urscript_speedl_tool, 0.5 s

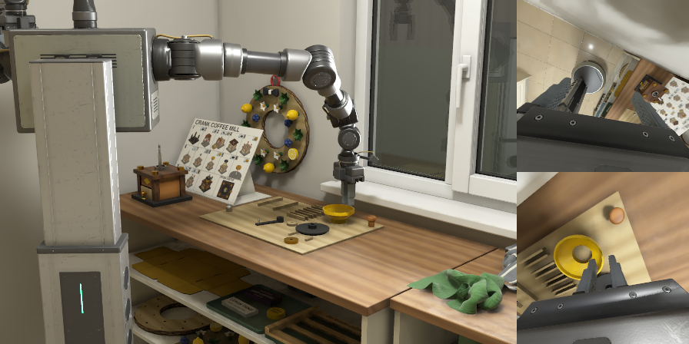R 285 573 2035, 0 100 1, 45 0 -89, 22. L -775 102 2152, 0 100 -1, 61 1 80, 110. Base. Camera 666, 0 23 97, 100 1 0

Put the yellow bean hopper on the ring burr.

speedl(in_tool([0.000, -0.004, 0.061, 0.00, 0.00, 0.00]), a=5) # right
rq_move(203) # right
speedl(in_tool([0.000, 0.000, 0.000, 0.00, 0.00, 0.00]), a=5) # left
rq_move(0) # left
set_base([0.000, 0.000, 0.000])
